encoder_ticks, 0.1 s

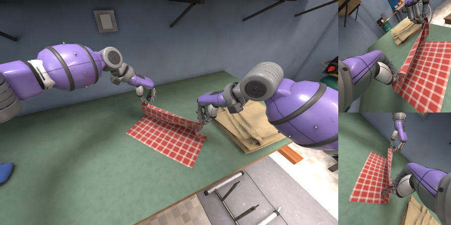R joints 88 39 -54 107 65 -74 10, 531 -66 152, 0 0 -100, 67 74 0, 0, tips 15 42 123, 21 55 126, 4 56 125, -13 50 122. L joints 116 41 -95 69 114 -53 -40, 632 171 134, 0 0 -100, -52 86 0, 0, tips 16 -44 123, 21 -58 126, 4 -59 126, -13 -52 121. Torso joints 407. Base. Head 8 42. Camera 178 11 494, 74 10 -67, 14 -99 0
3046,2488,1431,3266,2786,1206,2157,0,15,42,123,21,55,126,4,56,125,-13,50,122,3372,2519,968,2834,3345,1443,1594,0,16,-44,123,21,-58,126,4,-59,126,-13,-52,121,407,0,0,2048,2138,2524

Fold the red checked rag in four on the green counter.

3033,2496,1418,3292,2795,1211,2181,0,17,54,118,20,45,122,4,52,123,-13,50,121,3368,2530,961,2849,3345,1419,1597,0,17,-55,118,20,-49,122,4,-53,124,-13,-52,121,408,0,0,2048,2138,2524
